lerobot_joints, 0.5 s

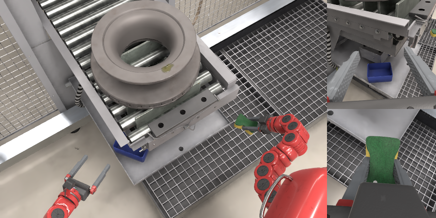R joints 71 3 -26 27 -9 -39 -95, 538 -391 449, 63 28 -73, 47 -88 7, 40. L joints 84 18 -30 13 45 -37 116, 640 288 738, 50 -80 -32, -84 -55 5, 80. Torso joints 480. Camera 178 289 1868, 40 -25 -88, -55 -84 -1
{"right_j1.pos": 70.8, "right_j2.pos": 3.2, "right_j3.pos": -26.1, "right_j4.pos": 26.6, "right_j5.pos": -8.8, "right_j6.pos": -38.7, "right_j7.pos": -95.2, "right_grip.pos": 49, "left_j1.pos": 84.1, "left_j2.pos": 18.1, "left_j3.pos": -29.7, "left_j4.pos": 13.0, "left_j5.pos": 45.1, "left_j6.pos": -37.2, "left_j7.pos": 115.7, "left_grip.pos": 100, "t1.pos": 480.0}

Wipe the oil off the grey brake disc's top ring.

{"right_j1.pos": 75.1, "right_j2.pos": 2.6, "right_j3.pos": -32.9, "right_j4.pos": 26.4, "right_j5.pos": -24.2, "right_j6.pos": -38.8, "right_j7.pos": -103.5, "right_grip.pos": 47, "left_j1.pos": 84.1, "left_j2.pos": 18.1, "left_j3.pos": -29.7, "left_j4.pos": 13.0, "left_j5.pos": 45.0, "left_j6.pos": -37.2, "left_j7.pos": 115.6, "left_grip.pos": 100, "t1.pos": 480.5}
